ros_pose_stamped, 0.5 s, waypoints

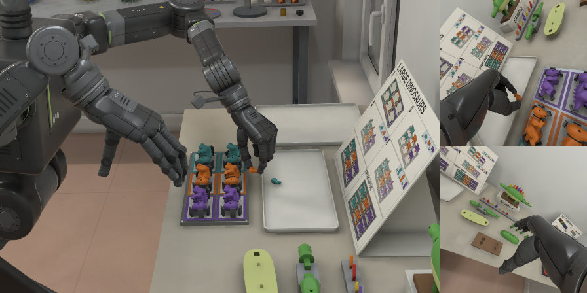R 356 -398 334, 0 0 -100, 100 0 0, 96, tips 15 -12 123, 21 106 124, 4 106 125, -13 107 122, -28 104 102. L 486 89 76, 0 0 -100, -82 57 0, 8, tips 15 -30 125, 15 -63 126, 6 -44 71, -10 -41 63, -22 -39 57. Base. Camera 599 -1266 827, -12 88 -46, 99 12 -4
right_pose: {position: {x: 0.3564, y: -0.3978, z: 0.3337}, orientation: {x: -0.707, y: -0.707, z: -0.001, w: 0.002}}
right_gripper: {position: 0.0960}
right_thumb: {thumb_x: 0.0150, thumb_y: -0.0120, thumb_z: 0.1231}
right_index: {index_x: 0.0211, index_y: 0.1056, index_z: 0.1242}
right_middle: {middle_x: 0.0040, middle_y: 0.1063, middle_z: 0.1253}
right_ring: {ring_x: -0.0125, ring_y: 0.1067, ring_z: 0.1216}
right_little: {little_x: -0.0281, little_y: 0.1044, little_z: 0.1022}
left_pose: {position: {x: 0.4864, y: 0.0885, z: 0.0760}, orientation: {x: -0.461, y: 0.887, z: 0.002, w: 0.002}}
left_gripper: {position: 0.0084}
left_thumb: {thumb_x: 0.0151, thumb_y: -0.0299, thumb_z: 0.1247}
left_index: {index_x: 0.0151, index_y: -0.0625, index_z: 0.1261}
left_middle: {middle_x: 0.0064, middle_y: -0.0441, middle_z: 0.0710}
left_ring: {ring_x: -0.0098, ring_y: -0.0411, ring_z: 0.0632}
left_little: {little_x: -0.0217, little_y: -0.0391, little_z: 0.0575}
base: {forward: 0.0000, left: 0.0000, turn_left: 0.000}

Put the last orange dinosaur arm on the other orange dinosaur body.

right_pose: {position: {x: 0.3564, y: -0.3980, z: 0.3335}, orientation: {x: -0.707, y: -0.707, z: -0.001, w: 0.002}}
left_pose: {position: {x: 0.4484, y: 0.0934, z: 0.0770}, orientation: {x: -0.090, y: 0.996, z: -0.002, w: 0.000}}
left_gripper: {position: 0.0000}
left_thumb: {thumb_x: 0.0151, thumb_y: -0.0326, thumb_z: 0.1248}
left_index: {index_x: 0.0155, index_y: -0.0589, index_z: 0.1252}
left_middle: {middle_x: 0.0063, middle_y: -0.0440, middle_z: 0.0708}
left_ring: {ring_x: -0.0099, ring_y: -0.0412, ring_z: 0.0630}
left_little: {little_x: -0.0214, little_y: -0.0391, little_z: 0.0574}
